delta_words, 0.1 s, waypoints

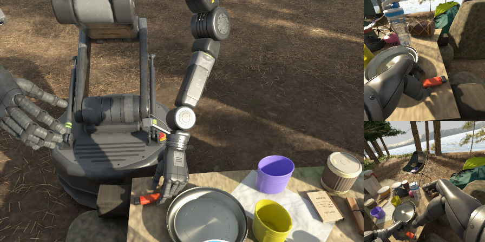R -229 347 456, 76 64 12, 28 -15 -95, 96, tips 15 -12 123, 21 106 124, 4 106 125, -13 107 122, -28 104 102. L -63 681 538, -45 87 -19, -33 3 94, 24, tips 15 -19 124, 15 -74 126, 6 -43 74, -10 -40 66, -21 -39 60. Camera 707, 1 62 79, 100 -1 0

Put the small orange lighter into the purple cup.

R away 1 L right 2 down 8 tipaway 0 close 1t500500500i500500500m500500501r500500500l500500500
